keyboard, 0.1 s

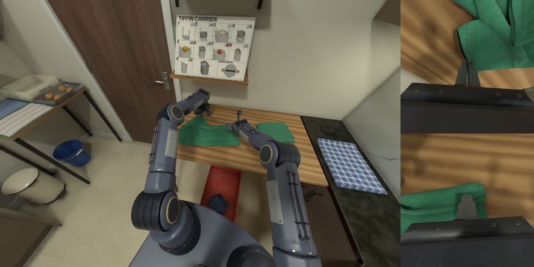R 226 682 653, 2 73 68, 100 0 -2, 0. L 2 665 761, -6 95 31, -87 10 -48, 2. Base. Head 29 49. Camera 718, 0 75 66, 100 0 0

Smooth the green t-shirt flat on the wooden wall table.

R> w1 L> x1
